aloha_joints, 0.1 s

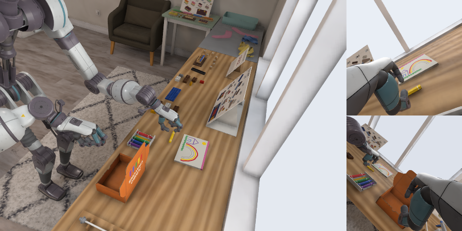R joints 46 60 -48 139 10 -67 58, 572 -177 167, 31 1 -95, 93 22 31, 13, tips 24 35 133, 26 82 135, 9 54 92. L joints 38 13 -15 100 -2 -61 26, 803 181 43, 29 -1 -96, -95 -10 -29, 13, tips 24 -35 133, 26 -82 135, 9 -55 93. Torso joints 486. Base. Camera 1025 -661 916, -20 73 -66, 93 36 12
[0.667, 0.234, -0.261, 1.743, -0.032, -1.067, 0.450, 0.11, 0.024, -0.035, 0.133, 0.026, -0.082, 0.135, 0.009, -0.055, 0.093, 0.803, 1.042, -0.834, 2.425, 0.178, -1.174, 1.004, 0.11, 0.024, 0.035, 0.133, 0.026, 0.082, 0.135, 0.009, 0.054, 0.092, 0.486, 0.000, 0.000, 0.000]

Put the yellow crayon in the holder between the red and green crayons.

[0.704, 0.231, -0.268, 1.703, 0.001, -1.139, 0.428, 0.11, 0.024, -0.034, 0.133, 0.025, -0.082, 0.135, 0.009, -0.055, 0.093, 0.804, 1.042, -0.835, 2.423, 0.180, -1.173, 1.003, 0.11, 0.024, 0.035, 0.133, 0.026, 0.082, 0.135, 0.009, 0.054, 0.092, 0.486, 0.000, 0.000, 0.000]
